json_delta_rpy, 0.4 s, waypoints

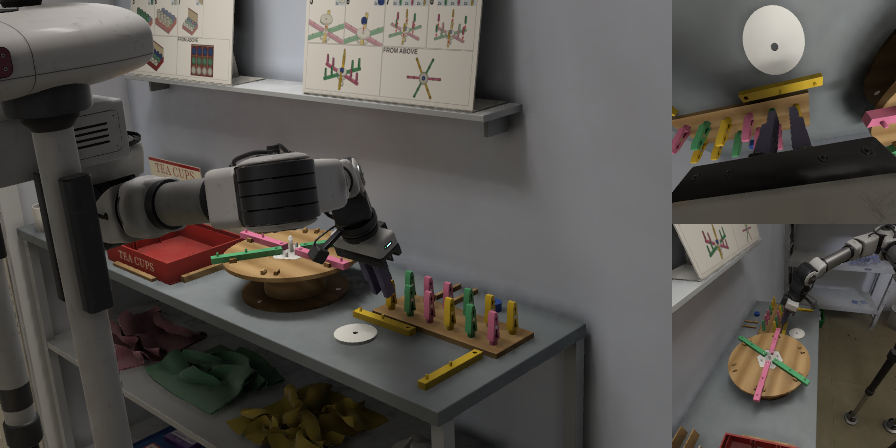R 650 -154 69, 35 0 -94, 0 100 0, 16. Base. Camera -351 -1126 642, 65 70 -31, 71 -70 -7

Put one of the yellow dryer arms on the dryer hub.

{"arm": {"position": {"x": -2.5, "y": 0.1, "z": -40.8}, "rotation": {"roll": -0.2, "pitch": 0.1, "yaw": -1.0}}, "base": {"forward": -0.2, "left": 0.0, "turn_left": 0.0}}
